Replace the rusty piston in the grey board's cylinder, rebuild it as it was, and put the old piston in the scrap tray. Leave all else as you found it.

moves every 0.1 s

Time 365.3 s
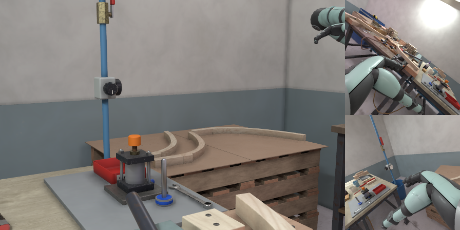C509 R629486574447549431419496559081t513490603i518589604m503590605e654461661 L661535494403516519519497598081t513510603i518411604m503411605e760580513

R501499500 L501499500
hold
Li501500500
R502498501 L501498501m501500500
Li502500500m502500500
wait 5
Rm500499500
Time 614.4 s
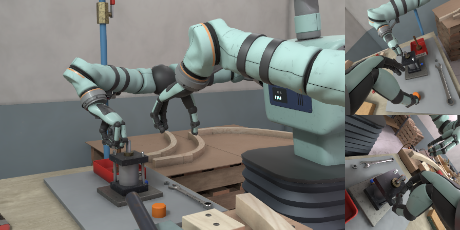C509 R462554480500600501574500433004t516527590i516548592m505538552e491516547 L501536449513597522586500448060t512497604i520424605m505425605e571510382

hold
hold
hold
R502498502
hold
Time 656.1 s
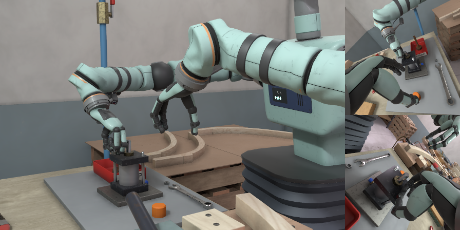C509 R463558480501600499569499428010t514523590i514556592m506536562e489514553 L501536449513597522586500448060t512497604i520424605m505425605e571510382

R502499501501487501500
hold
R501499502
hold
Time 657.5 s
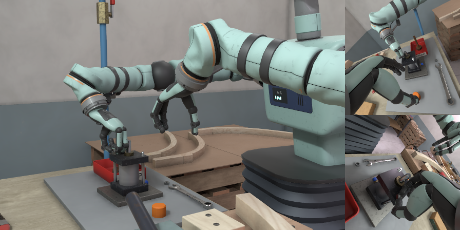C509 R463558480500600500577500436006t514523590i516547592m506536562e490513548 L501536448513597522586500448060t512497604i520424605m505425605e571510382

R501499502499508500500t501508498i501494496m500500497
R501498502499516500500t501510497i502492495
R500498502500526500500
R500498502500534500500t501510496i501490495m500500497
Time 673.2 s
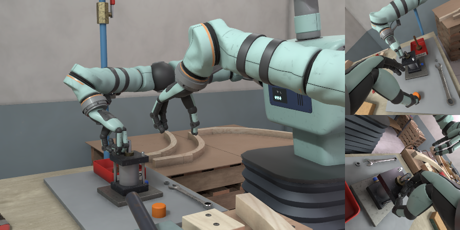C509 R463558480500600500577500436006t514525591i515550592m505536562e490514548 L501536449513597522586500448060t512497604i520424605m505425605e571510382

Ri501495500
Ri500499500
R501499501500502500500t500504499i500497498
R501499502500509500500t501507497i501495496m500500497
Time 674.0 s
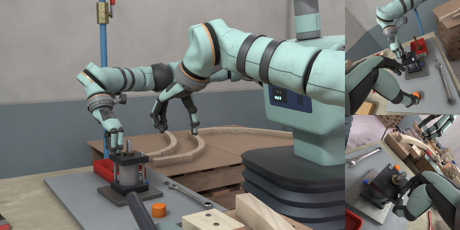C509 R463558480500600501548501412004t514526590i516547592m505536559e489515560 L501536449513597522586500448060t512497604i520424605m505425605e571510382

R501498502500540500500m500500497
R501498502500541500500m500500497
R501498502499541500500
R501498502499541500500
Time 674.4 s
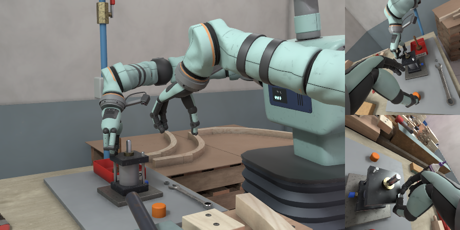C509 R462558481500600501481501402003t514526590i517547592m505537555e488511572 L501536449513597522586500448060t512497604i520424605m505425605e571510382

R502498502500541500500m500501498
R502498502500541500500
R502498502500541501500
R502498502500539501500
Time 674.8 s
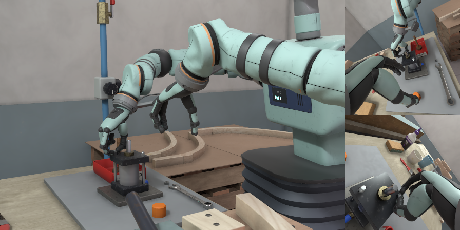C509 R462558481501600501428501431003t514527590i517548592m505537553e488504572 L501536449513597522586500448060t512497604i520424605m505425605e571510382

R502498501500536501500
R502498501500530500500
R502498501500521500500t501506498i500492496
R502498501500511501500t501502499i500497498
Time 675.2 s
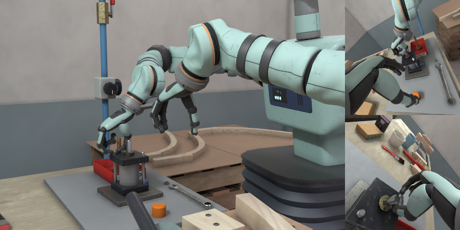C509 R462558481501600500407501463003t514527590i516548592m505537553e488501565 L501536449513597522586500448060t512497604i520424605m505425605e571510382

R502498500500504501500t500499500i500501500
Rt500498500
Rt500497500i501502500
R501499501t500497500i500502500
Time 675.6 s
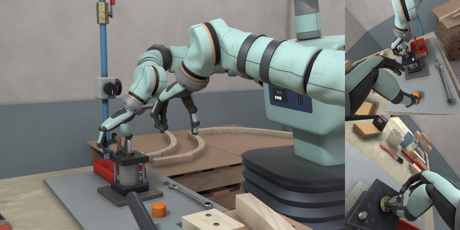C509 R463558481500600500406500465007t514525590i517550592m505537553e488501564 L501536449513597522586500448060t512497604i520424605m505425605e571510382

Rt500496500i500507499m500500501
Rt500498500i498506499m500499505
Rt500500501m500499506
Rm500499506
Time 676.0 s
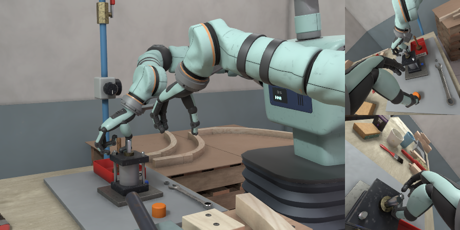C509 R463558481500600500406500465011t514522590i515556591m505536558e488501564 L501536449513597522586500448060t512497604i520424605m505425605e571510382

R501498501500498500500m500500505
R501498501500486500500t501500500
R500497501500472500500
R500496501500462500500
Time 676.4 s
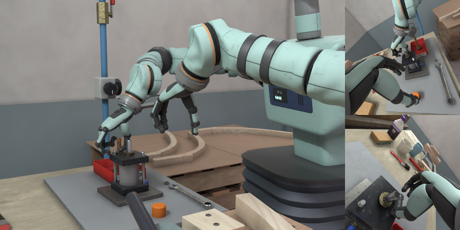C509 R463558481501600501420501440011t514523591i515556591m505536562e488502568 L501536448513597522586500448060t512497604i520424605m505425605e571510382

R501497501500457500500
R501497500500455500500
R501498499499455500500
R500499500499455500500
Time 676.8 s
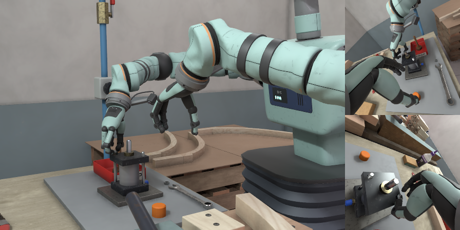C509 R463557481500600501475501403011t515523591i515556591m505536562e488507573 L501536449513597522586500448060t512497604i520424605m505425605e571510382

R501500500499455500500
R502501500499458500500
R502501500499465500500
R502499500500480500500
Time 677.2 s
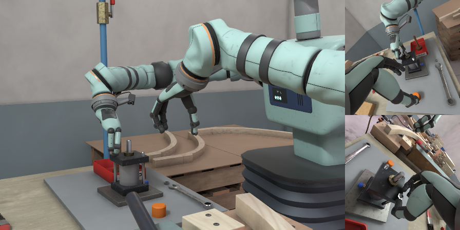C509 R463558480500600500531500405011t515523591i515556591m505536562e489514566 L501536449513597522586500448060t512497604i520424605m505425605e571510382

R502498500500493500500
hold
hold
R501493502
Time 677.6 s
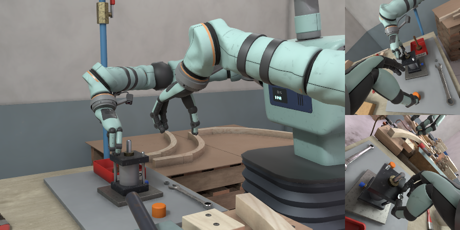C509 R463558480500600500534500406011t515523591i515556591m505536562e489514565 L501536449513597522586500448060t512497604i520424605m505425605e571510382

R500486502
R499478505500503501500
R501473510500506501500
R515482516500511500500
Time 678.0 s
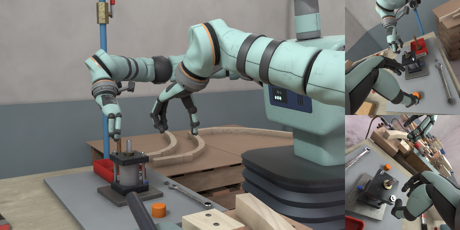C509 R463549483499600500527500404011t515523591i515556591m505536562e488510568 L501536448513597522586500448060t512497604i520424605m505425605e571510382

R532495519500515500500
R540501521500517500500
R541502521500518499500
R540504519500518499500
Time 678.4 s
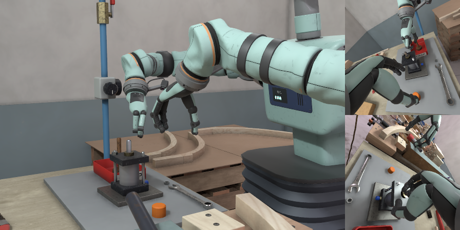C509 R480550492499600500501500400011t515523591i515556591m505536562e491505585 L501536449513597522586500448060t512497604i520424605m505425605e571510382

R538508517500517499500
R532517515500514499500
R526527513501511499500t499499500i499501500
R516537508501506499500
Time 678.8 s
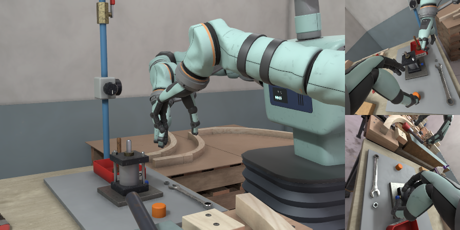C509 R493559497499600501481501402012t514522590i514556591m505536562e493506593 L501536449513597522586500448060t512497604i520424605m505425605e571510382

R507544503t500498500i500502500
R503540501t500499500i500501500
R501530501
R502516501
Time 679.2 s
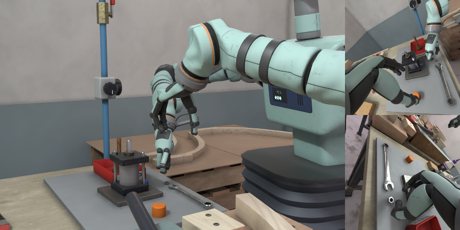C509 R493576498501600501481501402013t514521590i514558591m505536562e494517593 L501536449513597522586500448060t512497604i520424605m505425605e571510382

hold
hold
hold
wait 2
R500499500
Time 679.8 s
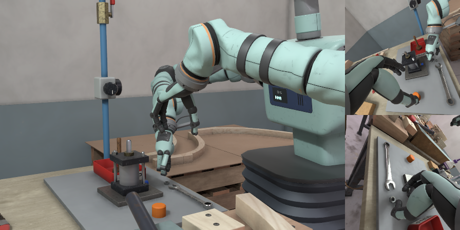C509 R494576498500600501481501402013t514521590i514558591m505536562e495518593 L501536449513597522586500448060t512497604i520424605m505425605e571510382

hold
R501498500
R501498500
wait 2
Re502509501
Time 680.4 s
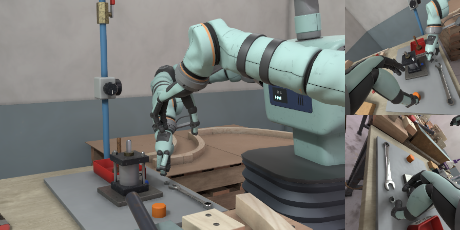C509 R493576498500600501481501402013t514521590i514558591m505536562e495518593 L501536449513597522586500448060t512497604i520424605m505425605e571510382

Re508529503
Re515545503
Re519551500
Re523552495
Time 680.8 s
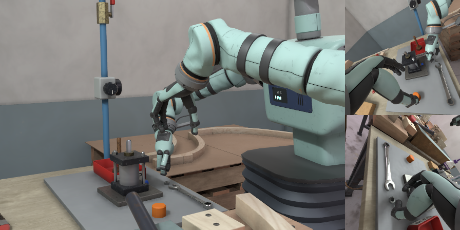C509 R493576497501600501481501402013t514521590i514558591m505536562e500534593 L501536449513597522586500448060t512497604i520424605m505425605e571510382

Re526552490
Re529551484
Re532550478
Re535547471
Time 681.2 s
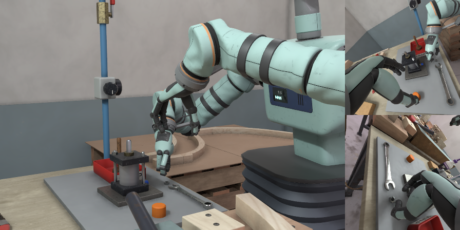C509 R493576498501600501481501402013t514521590i514558591m505536562e513557587 L501536449513597522586500448060t512497604i520424605m505425605e571510382

R501499500e537542465
Re539537459
R502499500e532526463
Re515511480
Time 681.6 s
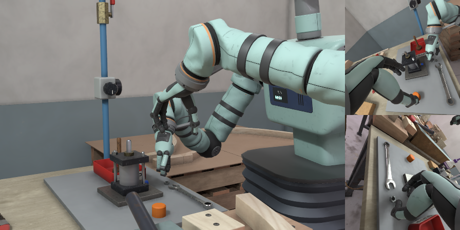C509 R493576498501600501481501402013t514521590i514558591m505536562e528572571 L501536449513597522586500448060t512497604i520424605m505425605e571510383

hold
hold
hold
R500508500499498500500
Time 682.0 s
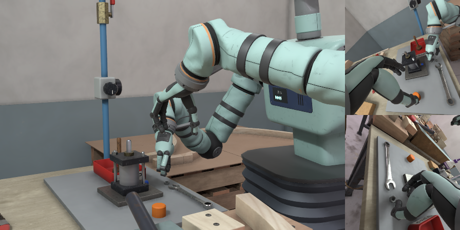C509 R493576498500600501482501402013t514521590i514558591m505536562e529573570 L501536449513597522586500448060t512497604i520424605m505425605e571510383

R500516499499496500500
R500516499499496501500t500501500i500499500
R500511500
R501505501
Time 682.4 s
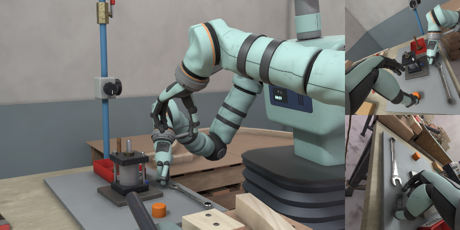C509 R493583497500600500486500401012t514522590i514557591m505536562e533575570 L501536449513597522586500448060t512497604i520424605m505425605e571510382

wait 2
Rt500502500i500498500
Rt501504500i501495500
hold
Rt500503500i500495500
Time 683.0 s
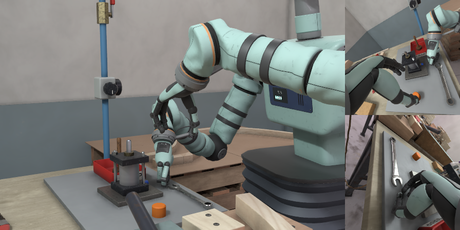C509 R493583497499600500486499401009t514524591i515554591m505536562e533575571 L501536449513597522586500448060t512497604i520424605m505425605e571510382

Rt500502500i500496500
Rt500502500i500496500
Rt500502500i501495500
Rt500499499i500499499
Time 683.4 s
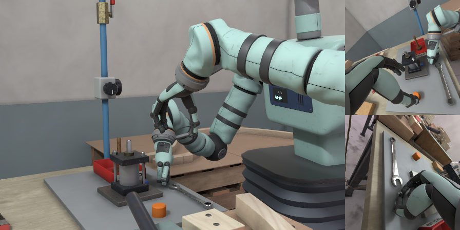C509 R493583497499600500486499401004t515526591i515549592m505536562e533575571 L501536449513597522586500448060t512497604i520424605m505425605e571510382

Rt500502498i500498498m500500499
Rt501505497i501496497m500500497
hold
Rt501505498i501495498m500500497
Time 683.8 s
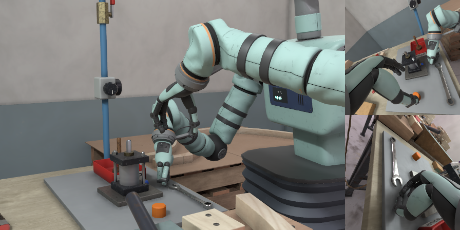C509 R493583497499600500486500401003t515527589i516549591m505537560e533575571 L501536449513597522586500448060t512497604i520424605m505425605e571510383

Rm500500497
hold
Rt500506498m500500497
Ri501494498
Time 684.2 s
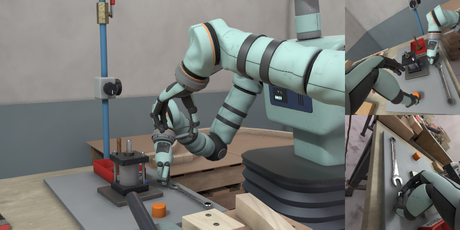C509 R493583497499600500486500401003t515527590i516549591m505537557e533575571 L501536449513597522586500448060t512497604i520424605m505425605e571510382

R501494501
R501486501m500500498e492496496
R500470500e481490496
R500455500e468482497
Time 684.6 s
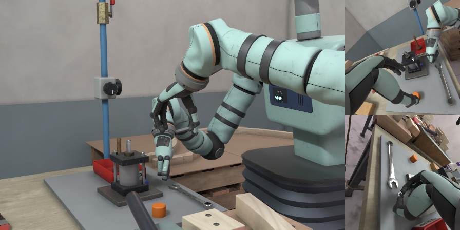C509 R493576497499600500486499401003t514527590i516548592m505537554e529573570 L501536449513597522586500448060t512497604i520424605m505425605e571510382

R500448501m500501499e461475498
R500448499e460470498
R498455494500497499500e464469493
R495464489500494499500e471472488
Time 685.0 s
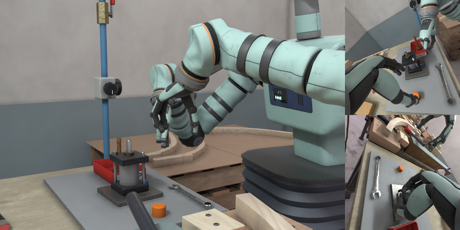C509 R492555496500600500487500401003t514527590i516548592m505538553e513561569 L501536449513597522586500448060t512497604i520424605m505425605e571510382

R494476487500489500500e480480485
R494487487499484500500
R494493486499482500500
R493495484499483500500
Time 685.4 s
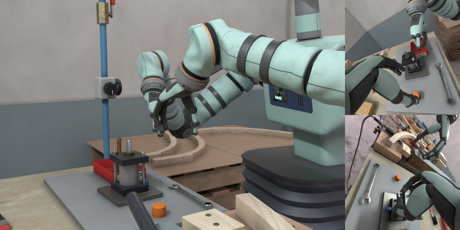C509 R490549490500600500506500400003t514527590i516548592m505538553e506553562 L501536449513597522586500448060t512497604i520424605m505425605e571510382

R493496483500483500500
R492497482500483501500e496489475
R492498482499483501500e497489474
R492499482499483500500e497488475
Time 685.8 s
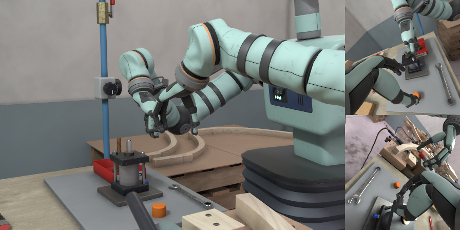C509 R485548481500600500535500406003t514527590i516548592m505538553e503548552 L501536449513597522586500448060t512497604i520424605m505425605e571510382

R491505487500486500500e498491480
R491510492500491501500e499494489
R492512497499496501500e499497498
R494511501t502505498i501494497
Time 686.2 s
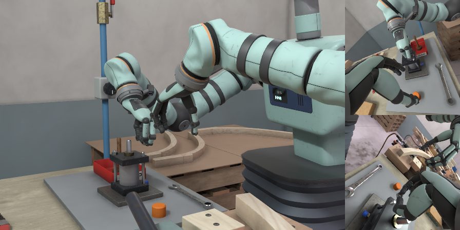C509 R481552476500600500549500413003t514527590i516548592m505538553e502545548 L501536448513597522586500448060t512497604i520424605m505425605e571510382

R498507503
R500502502500500500500
R501499501
hold
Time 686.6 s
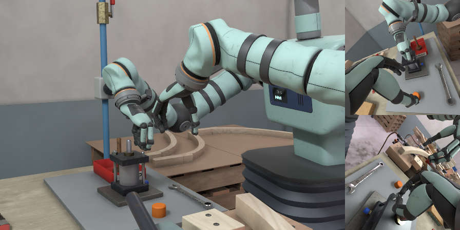C509 R480554477500600499549499413003t516527590i516548592m505538553e503546548 L501536449513597522586500448060t512497604i520424605m505425605e571510382

R501498501
hold
R501498502
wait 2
R500502502t500507498i501493496
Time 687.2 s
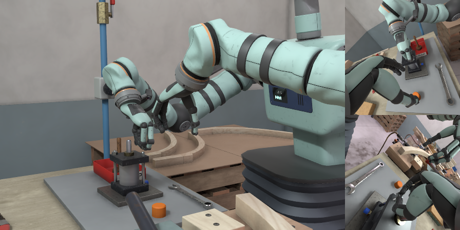C509 R480554477500600499549499413003t516527590i516548591m505538553e503546548 L501536449513597522586500448060t512497604i520424605m505425605e571510382

R499505502501500501500t500509497i501492495
R500506501
R501504501500502500500t501510496i502490495
R501503501500512500500i502491495
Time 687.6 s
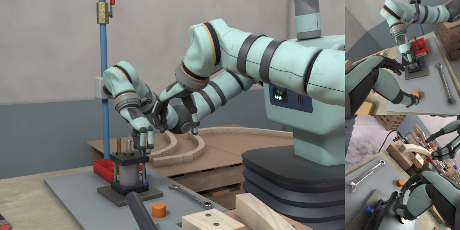C509 R480557477500600500546500411002t515528590i518547591m505538553e504547548 L501536449513597522586500448060t512497604i520424605m505425605e571510382

R500501501500525500500
R500499502500534500500e511518509
R501498502500538500500
R501498502500540500500e512515506
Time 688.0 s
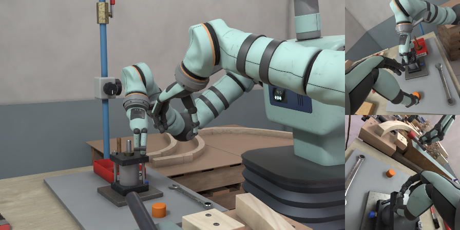C509 R479558477500600501495501400002t514527591i517547591m505538553e507554552 L501536449513597522586500448060t512497604i520424605m505425605e571510382

R501498502500540501500
R501498502500536501500
R502498501500530500500t503507497i500493497
R501498501500518500500t501502499i500498499e500501499
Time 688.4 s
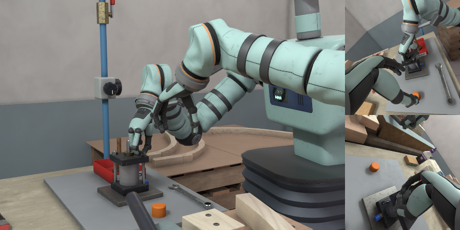C509 R479557477500600501448501414003t514527591i517547591m505538553e511557553 L501536449513597522586500448060t512497604i520424605m505425605e571510382

Rt500499500i500501500
Rt500499500
Rt500498500i500502500
Rt500498500i500502500
Rt500495500i500506500m500500501
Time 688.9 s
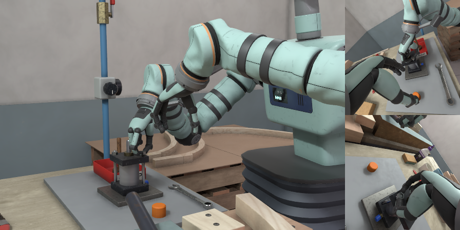C509 R479557477500600501447501415007t514524591i517550591m505538553e510557553 L501536449513597522586500448060t512497604i520424605m505425605e571510382

Rt500496500i499506500m500499505
Rt500499499i498505500m500499506
Ri498502500m500499506
R501498501499498500500t501502500m500500505
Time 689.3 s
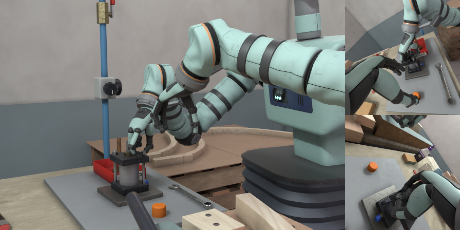C509 R479557477500600501447501415011t514522590i515556591m505536560e510557553 L501536449513597522586500448060t512497604i520424605m505425605e571510382

R501498501499488500500
R501497501500476500500
R501497501500468500500
R501498500500463500500e492490497
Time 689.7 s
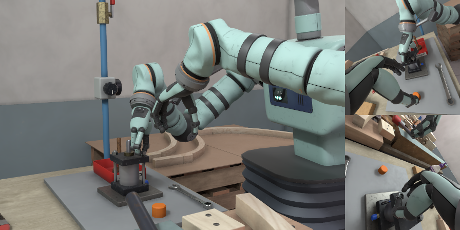C509 R480557477500600501476501403011t514523591i515556591m505537562e508555554 L501536449513597522586500448060t512497604i520424605m505425605e571510382

R501498500500461500500
R501498500499462500500
R502498501499465500500
R502499501499470500500e493486488
